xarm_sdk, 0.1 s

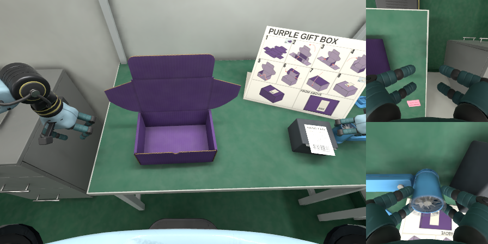R 466 -614 53, 31 1 -95, 0 100 1, 44, tips 19 -30 114, 19 31 116, -19 32 116, -19 -31 116. L 394 329 149, 0 0 -100, -5 100 0, 37, tips 19 27 111, 19 -26 111, -19 -27 111, -19 27 111. Base. Head 0 57. Camera 123 -1 640, 54 0 -84, 0 -100 0
right.set_servo_cartesian([466.0, -614.1, 52.6, 179.6, 18.0, 179.9])
right.set_gripper_position(337)
right.move_thumb(18.6, -29.5, 114.3)
right.move_index(18.6, 31.0, 115.8)
right.move_middle(-18.6, 32.3, 116.3)
right.move_ring(-18.6, -31.1, 115.9)
left.set_servo_cartesian([394.0, 329.1, 149.3, 179.9, 0.3, -177.4])
left.set_gripper_position(283)
left.move_thumb(18.6, 27.0, 111.3)
left.move_index(18.6, -26.4, 110.7)
left.move_middle(-18.6, -26.9, 111.2)
left.move_ring(-18.6, 26.6, 111.0)
base.move(0.0, 0.0, 0.0)
head.move(0.1, 57.1)

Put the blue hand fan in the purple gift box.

right.set_servo_cartesian([466.0, -613.9, 57.5, 179.7, 18.0, 179.9])
right.set_gripper_position(224)
right.move_thumb(18.6, -21.5, 111.2)
right.move_index(18.6, 18.7, 111.7)
right.move_middle(-18.6, 17.0, 110.6)
right.move_ring(-18.6, -17.5, 110.5)
left.set_servo_cartesian([394.0, 329.1, 149.3, 180.0, 0.2, -177.4])
left.set_gripper_position(287)
left.move_thumb(18.6, 27.4, 111.5)
left.move_index(18.6, -27.3, 110.8)
left.move_middle(-18.6, -27.1, 111.3)
left.move_ring(-18.6, 27.8, 111.1)
base.move(0.0, -0.1, 0.0)
